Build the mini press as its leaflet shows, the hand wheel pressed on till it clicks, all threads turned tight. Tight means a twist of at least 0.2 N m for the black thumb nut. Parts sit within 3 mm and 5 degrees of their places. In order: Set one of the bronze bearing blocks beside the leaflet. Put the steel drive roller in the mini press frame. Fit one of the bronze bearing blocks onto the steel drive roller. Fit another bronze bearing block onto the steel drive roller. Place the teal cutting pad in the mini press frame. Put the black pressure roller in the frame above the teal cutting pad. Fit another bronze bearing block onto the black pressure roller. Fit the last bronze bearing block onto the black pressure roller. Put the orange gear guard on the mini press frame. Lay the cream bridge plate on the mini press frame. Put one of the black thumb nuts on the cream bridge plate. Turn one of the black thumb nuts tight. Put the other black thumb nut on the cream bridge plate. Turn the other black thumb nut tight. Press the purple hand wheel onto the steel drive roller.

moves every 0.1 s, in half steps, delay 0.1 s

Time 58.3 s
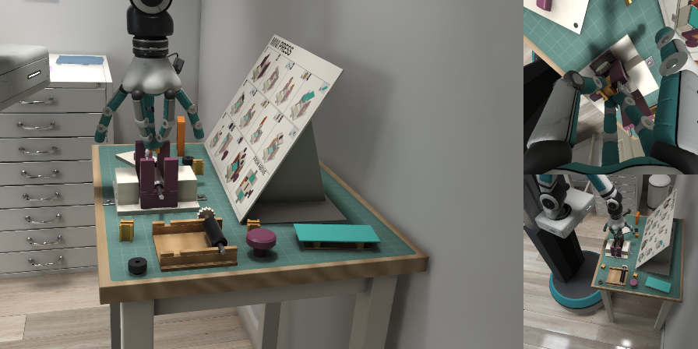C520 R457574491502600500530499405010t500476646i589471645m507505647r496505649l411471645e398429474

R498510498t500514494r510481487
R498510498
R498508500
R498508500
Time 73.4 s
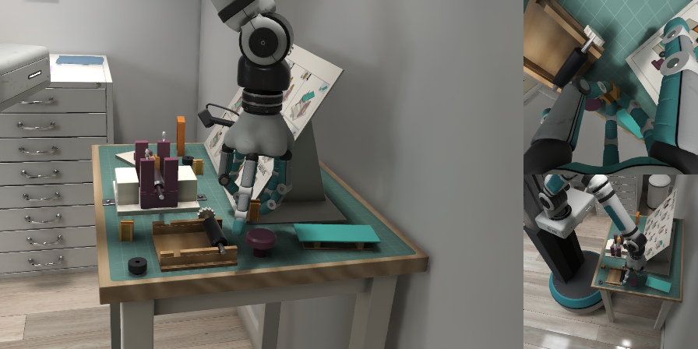C520 R503580453500600500598500520016t500484646i596469642m509514646r491514646l401467640e430446461

R455436518500442500500
R449448522500438500500
R445458524500436502500
R441468526500436502500
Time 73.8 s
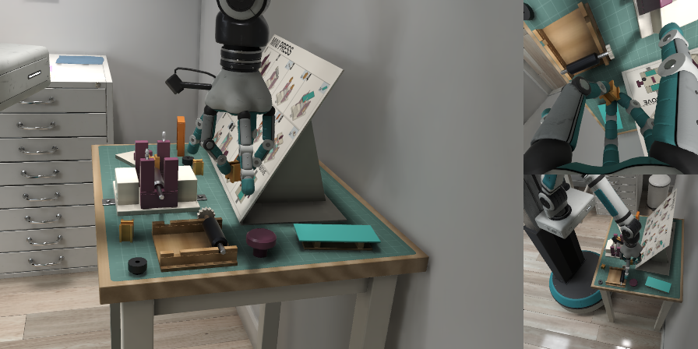C520 R493568458500600500578500562016t500484646i593470644m509514646r491514646l401467640e417437464

R439474528500438500500i498500501m496487493r504487493
R439478528502436500500
R439482526502436502500
R439488526500436502500
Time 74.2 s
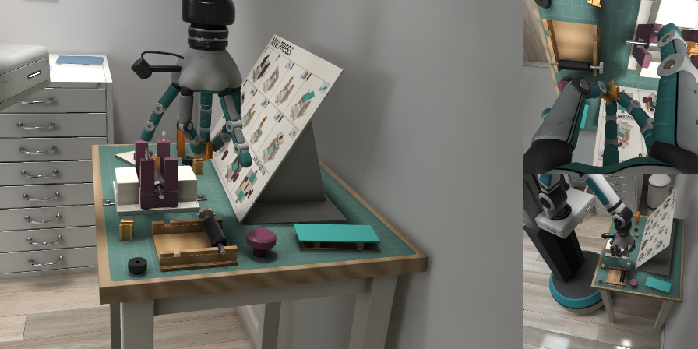C520 R480563464500600500541500591016t500484646i592470644m510513646r491513646l401467640e405431466

R439490526500434500500
R441492524500434500500
R447496522500436500500
R459502519500442500500r503487493
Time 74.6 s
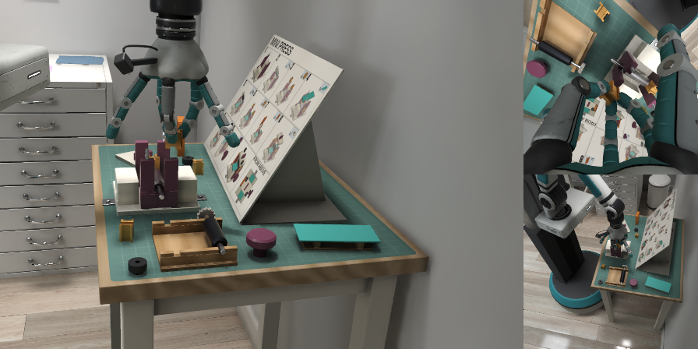C520 R467562469500600500492500600016t500484646i592470644m510513646r491513646l401467640e395428468

R472510511502450502500
R484520505502470502500
R494526500
R498516498
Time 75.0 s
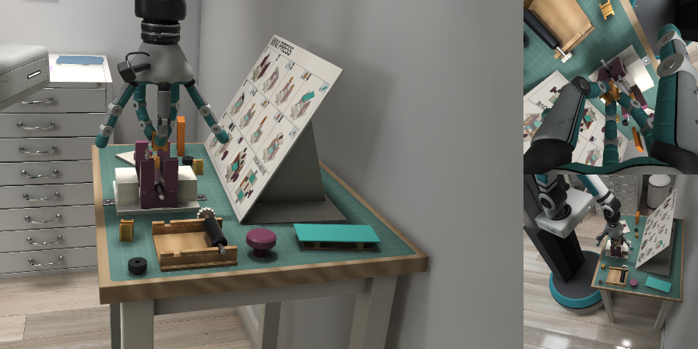C520 R463566471500600500469499595016t500484646i592470644m510513646r491513646l401467640e396428468

Rm497487494r503487494
hold
hold
R498500498498500498500
R498504498498500496500
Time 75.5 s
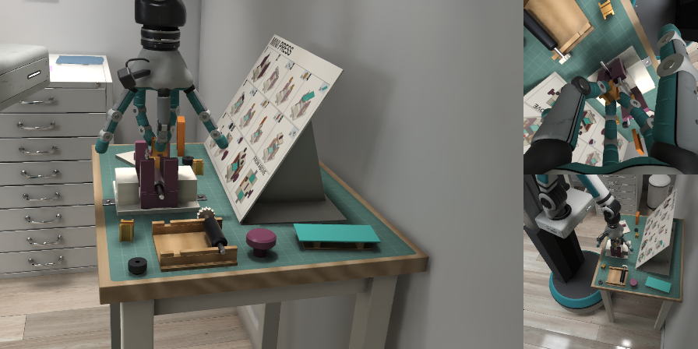C520 R463567471500600500469500595016t500484646i592470644m510513646r491513646l401467640e396428469

R498506498498500496500
R498508496
R498510498
R498510498
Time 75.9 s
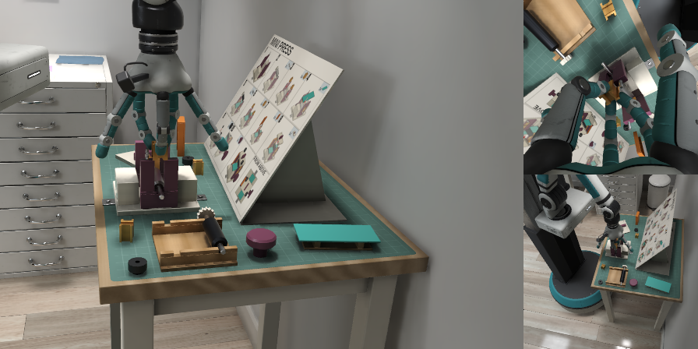C520 R463569470502600499469501595016t500484646i592470644m510513646r491513646l401467640e397428469

R498510498
R498508498m498487493r502487493
R498508498
R498510498
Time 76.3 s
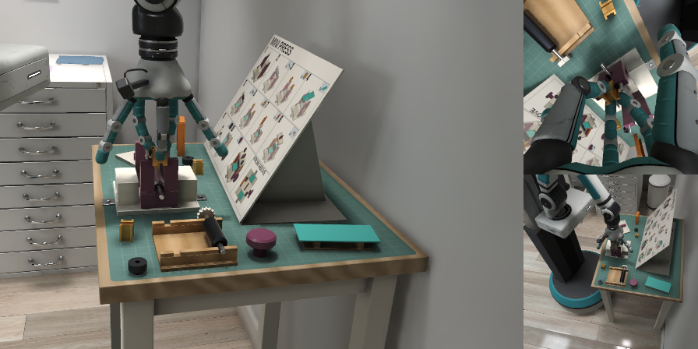C520 R463571471502600499469501595016t500483646i592470644m510513646r490513646l401467640e399429469

R498510498
R500508498
R500508498
R498510498
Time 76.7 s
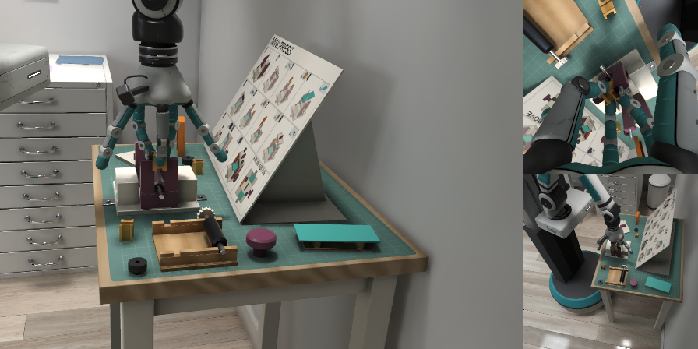C520 R463574471502600499469501595016t500483646i592470644m510513646r490513646l401467640e401430469

R498510496
R498510496
R500508498
R500508498
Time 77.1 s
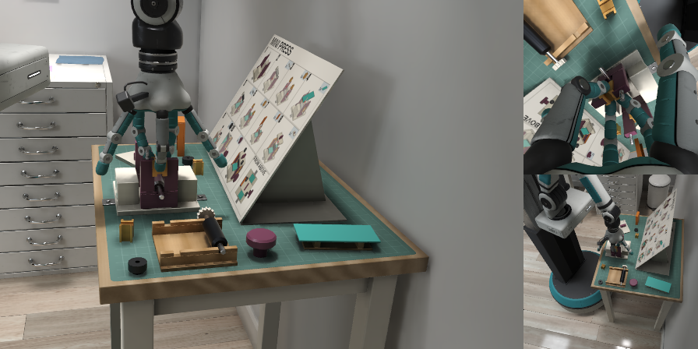C520 R463576471502600499469501595016t500484646i592470644m510513646r490513646l401467640e404430469

R498510496t500516491m499487494r501487494
R498510496
R498510498
R500508498
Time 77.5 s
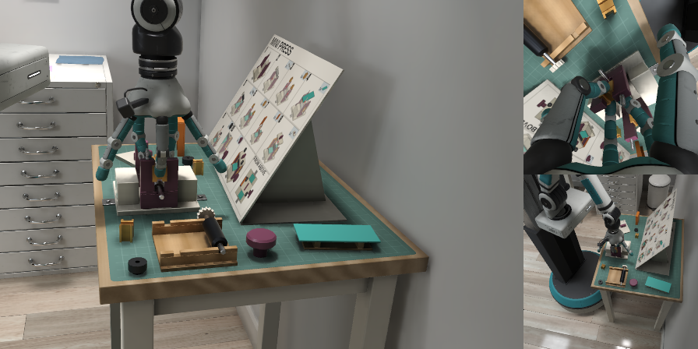C520 R463579471502600499469501595016t500484646i592470644m510513646r490513646l401467640e406431469

R498508498
R498510496
R498510496
R500508498
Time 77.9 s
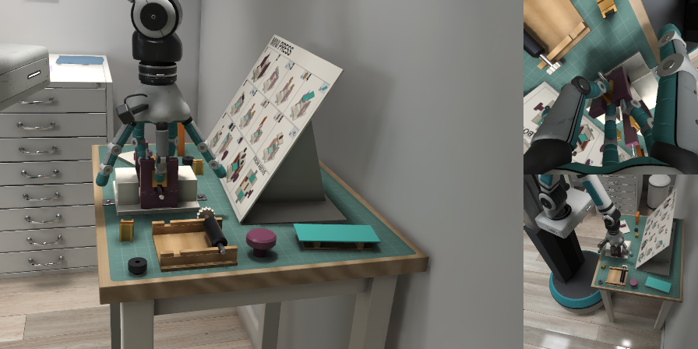C520 R463581471502600499469501595016t500484646i592470644m510513646r490513646l401467640e408432469

R500508498
R498510498
R498508496
hold
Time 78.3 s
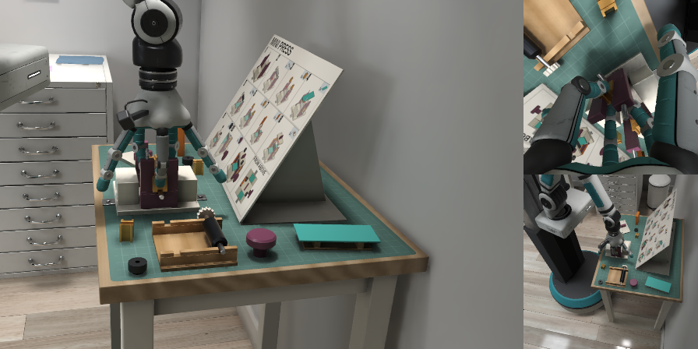C520 R463583471502600499469501595016t500484646i592470644m510513646r490513646l401467640e410433469

R498498498
hold
hold
Rm500487494
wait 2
Rt500513493m497491496r503491496l500501500
Rt500505497m500496498r500496498l499500500
Rt500499500m501500500r499500500
Rm501500500r499500500l499499499
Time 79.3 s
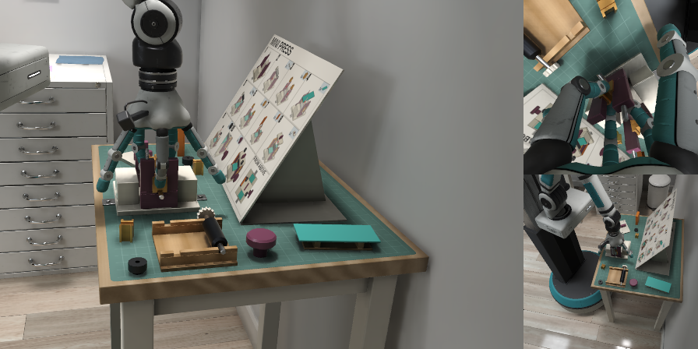C520 R463583471502600499469501595018t500483647i592470644m510514646r490514646l401468641e410433469

Rt500499500m501500500r499500500
Rm501500500r499500500l501500500
Rt500498500m502502500r498502500
Rt500497499m503503499r497503499l499500500
hold
Rt500498500i504499498m501501500l497499498
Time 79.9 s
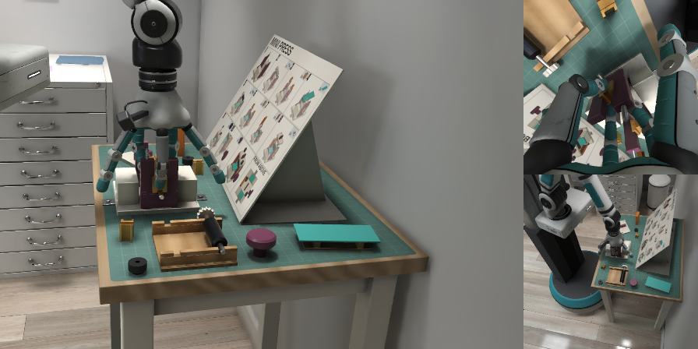C520 R463583471502600499469501595025t500479646i592470644m512516646r488516646l401468640e410433469

Ri512497493r500501501l493498495
Ri516495489m500500501l491497493
Ri513496490l491497493
Ri508497493m500501500l494498495
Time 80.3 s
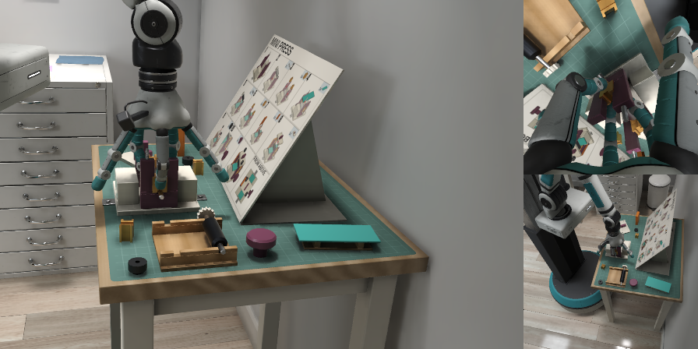C520 R463583470502600499469501595028t500478647i604466637m513517646r487518646l393465635e410433469

Ri506498495l496499496
R498496498t500499500i506498495m501502500r499501500l497499497
R498478498t500495500i507498494m503504500r497504500l497499497
R498458498t500492500i504499496m505507500r495507500
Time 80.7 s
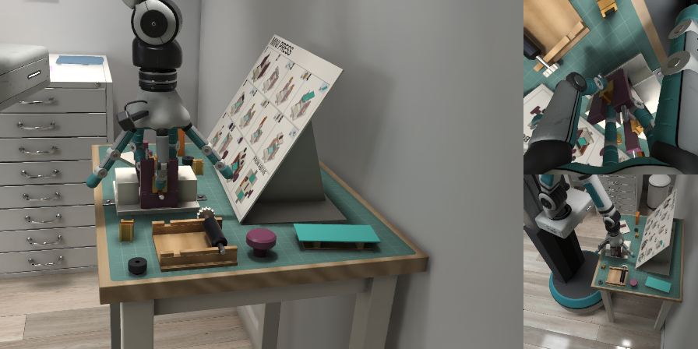C520 R463582470502600499469501595029t500477647i609464633m513518646r487518647l389464631e408432469

R500436494500504500500t500490500i503499497m506508500r494509500
R502422486500512500500t500489500m507509500r493510500
R511424464500538500500t500489500m507510500r493510500
R520438443502564500500t500489500m507510500r493510500
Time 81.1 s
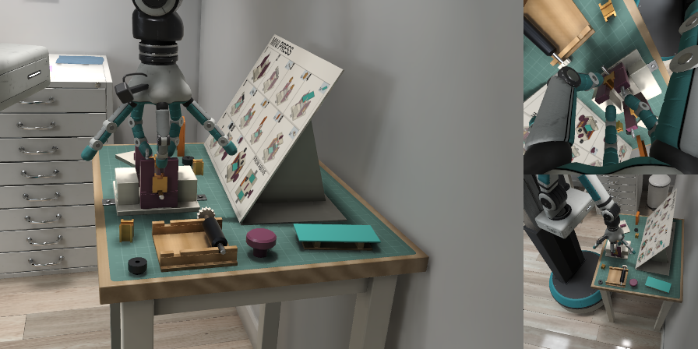C520 R464568468502600499476502597052t500465647i612463629m520527646r480527646l387463629e395428468

R526452439502574500500t500489500m507510500r493510500
R526460447502574500500t500488500m507510500r493510500
R526466457500570500500t500488500m507510500r493510500
R523470461500568500500t500488500m507510500r493510500
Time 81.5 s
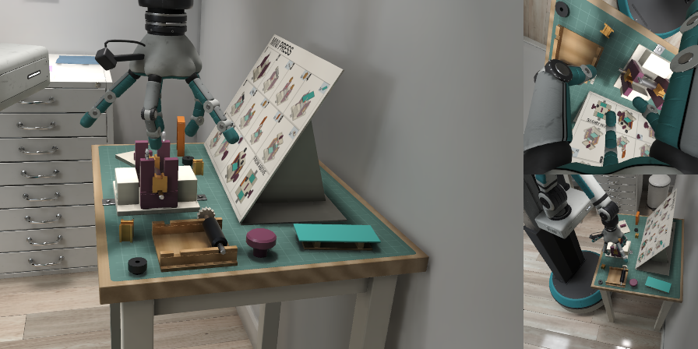C520 R470558457502600500531500595080t500451647i613463629m528539646r472539647l387463629e393428465

R523474465500568500500t500489500m507510500r492510500
R523478469502568500500t500489500m507510500r492510500
R521480471502566500500t500489500m507510500r493510500
R521480471500564498500t500491500m506508500r494508500
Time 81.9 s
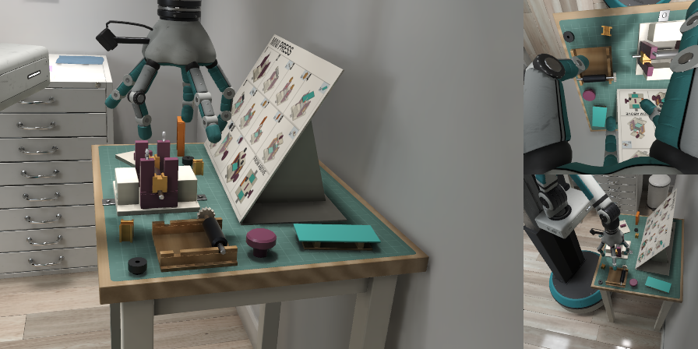C520 R475553450501600500574499568108t500437647i613463629m536550647r463550647l387463629e395428464

R521480473500564500500
R521482475500562500500
R523484477500562500500
R523484479500562498500
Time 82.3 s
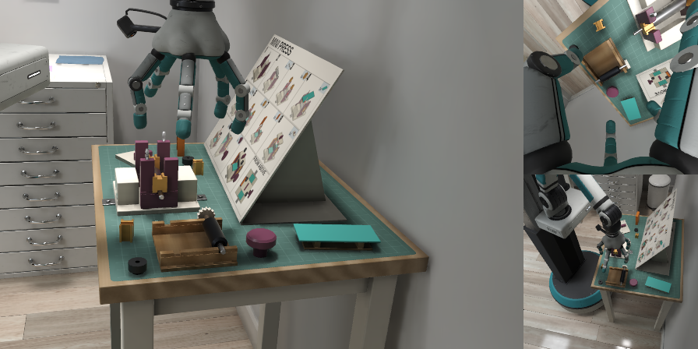C520 R480549444501600499597499526123t500430647i613463629m541556647r459557647l387463629e398429462

R521486479502562498500
R521486479502562500500
R521486479500562500500
R521488481500562500500
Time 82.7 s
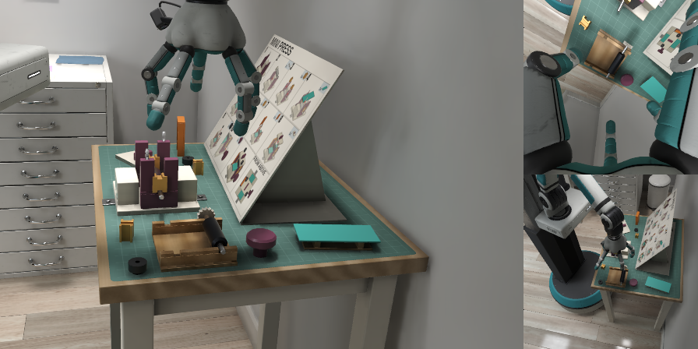C520 R486546440501600500598499479124t500430647i613463629m541556647r459557647l387463629e401430461

R521488483500560500500
R523488483500560498500
R523490483500560498500
R521490483502560500500
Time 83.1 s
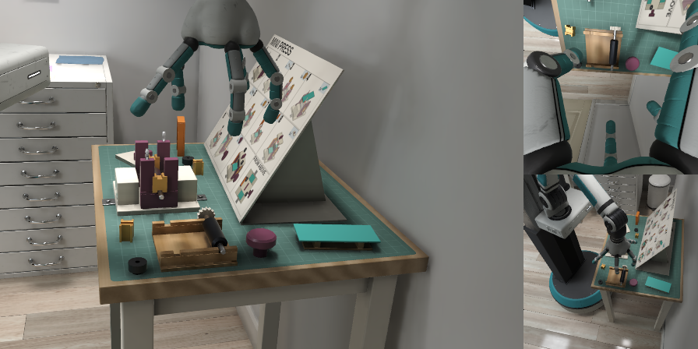C520 R491544436501600499578499437124t500430647i613463629m541556647r459557647l387463629e405431459

R521490485502560500500
R521490485500560500500
R523492485500560498500
R522494487500560498500
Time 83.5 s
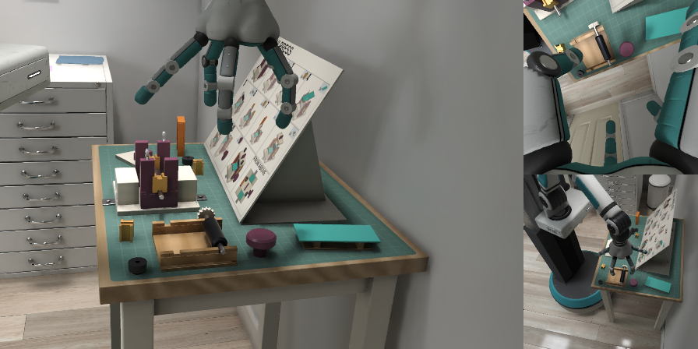C520 R496542433501600500542499409124t500430647i613463629m541556647r459557647l387463629e409433458

R522494487500560500500
R524492487500558500500
R524494487500558500500
R522494489500558500500
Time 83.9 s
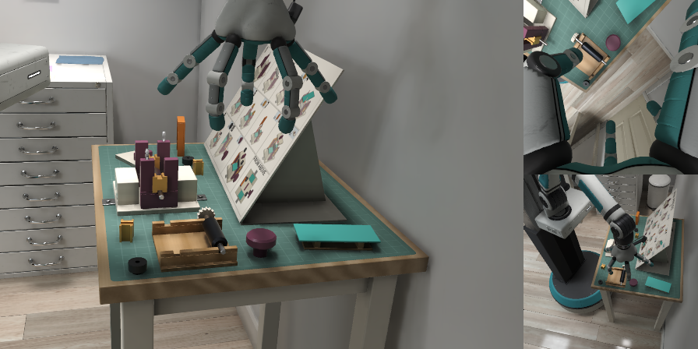C520 R502541430500600500499500400124t500430647i613463629m541556647r459557647l387463629e414435456

R522496489500560498500
R524496489500560498500
R526496489502558500500
R526496491500558500500
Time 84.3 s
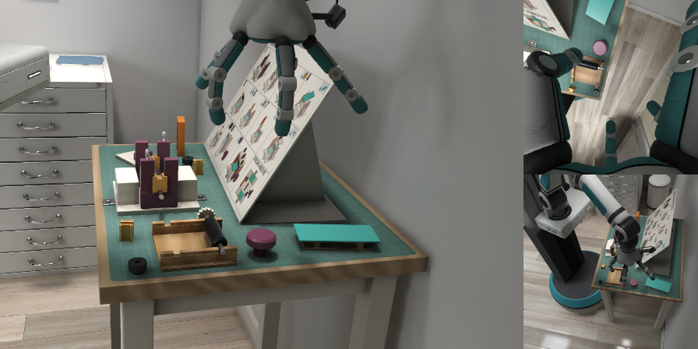C520 R508540428500600500455500411124t500430647i613463629m541556647r459557647l387463629e418438455

R526498491500558500500
R528500493500558498500
R530502493500558498500
R530502493500556500500
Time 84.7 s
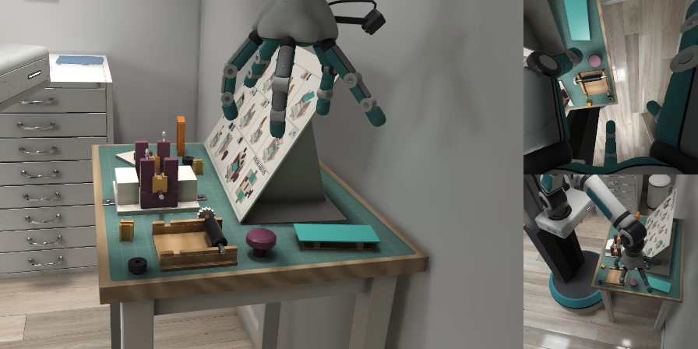C520 R514540426500600500421500439124t500430647i613463629m541556647r459557647l387463629e423442453

R532502493500556500500
R536506495500556500500
R552516502500546500500
R568526508500534498500
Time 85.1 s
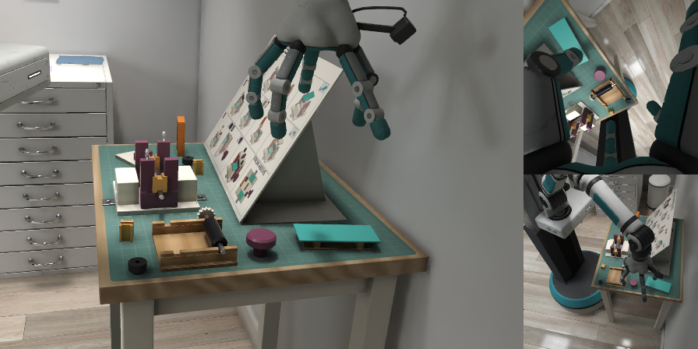C520 R522542426500600500403500476124t500430647i613463629m541556647r459557647l387463629e431448452

R575544521500518498500
R573558537
R556570552
R538576561
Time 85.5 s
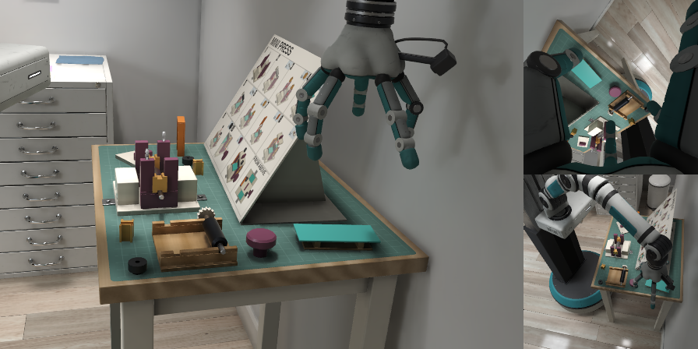C520 R538553432500600500401500488124t500430647i613463629m541556647r459557647l387463629e444462453

R518576567
R504574568
R496564562
R492554552
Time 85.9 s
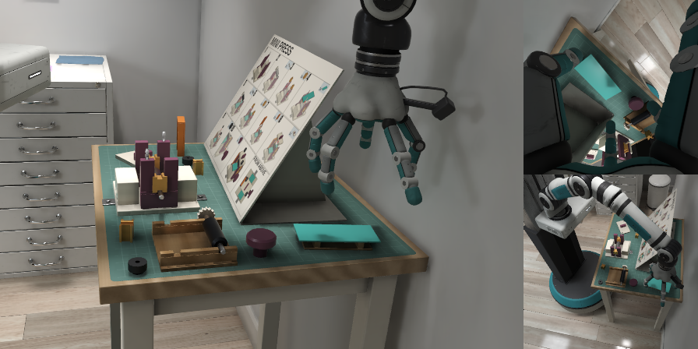C520 R542569446500600500401500488124t500430647i613463629m541556647r459557647l387463629e449467459

R491546538
R491540526
R494524512
hold
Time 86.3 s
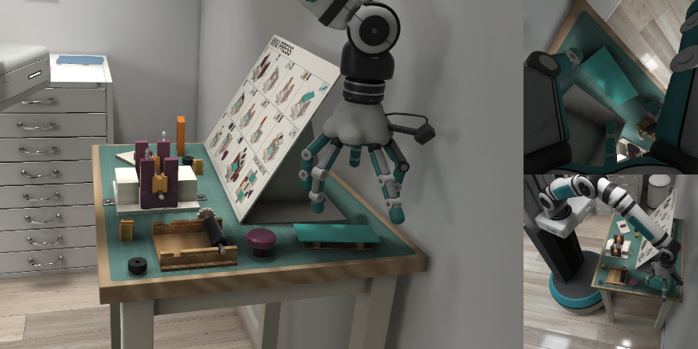C520 R540579454500600500401500488124t500430647i613463629m541556647r459557647l387463629e450469461

R498498500
hold
R498500500
R498516498
R498534498
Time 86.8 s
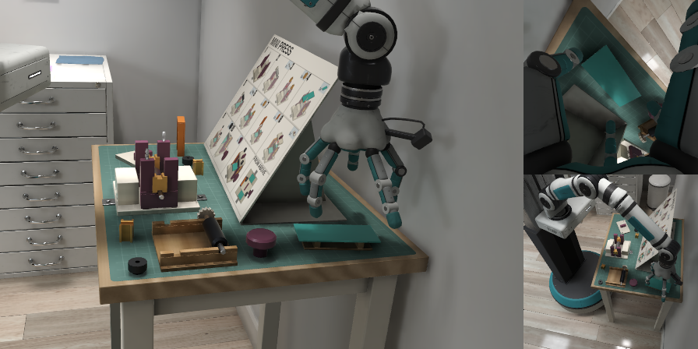C520 R540580454501600500401501487124t500430647i613463629m541556647r459557647l387463629e451469461

R498546498
R500546498500500500500
R498540498
R498530498
